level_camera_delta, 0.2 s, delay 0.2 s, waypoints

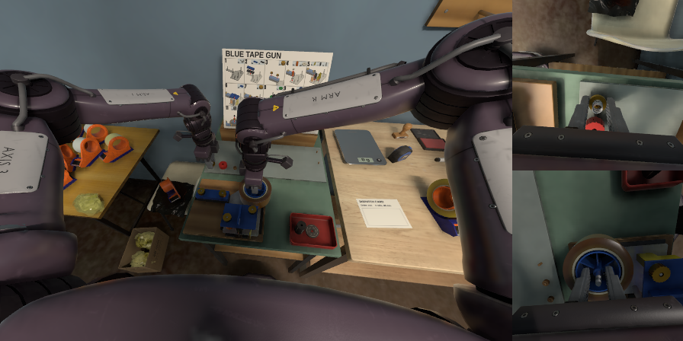R -2 490 304, 0 100 0, -10 0 -100, 24. L -185 546 452, 0 100 0, 10 0 100, 27. Base. Head 6 53. Camera 1437, 0 80 60, 100 0 0

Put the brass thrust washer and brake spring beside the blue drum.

R511433499500500499540 L502424498500499500492 B500500500 E501500
